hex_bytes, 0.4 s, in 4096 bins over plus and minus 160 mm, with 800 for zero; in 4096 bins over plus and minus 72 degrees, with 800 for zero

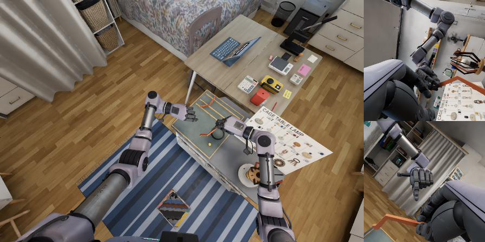R 195 690 236, -41 85 33, -74 -52 43, 0, tips 15 40 124, 21 54 125, 5 54 125, -12 42 56, -28 39 51. L 69 689 292, 84 53 10, -48 65 59, 8, tips 15 -30 125, 22 -63 126, 5 -43 74, -11 -40 66, -27 -38 59. Base. Head 5 69. Camera 1006, 0 93 36, 100 0 0

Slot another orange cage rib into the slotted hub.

9D644B60A9876C79B4FFF8008008008008008008008008007FD8177ED7FD80C8017FC7FC7FF800800800EAF800800800800800800800800800800800800800800800800800800800800
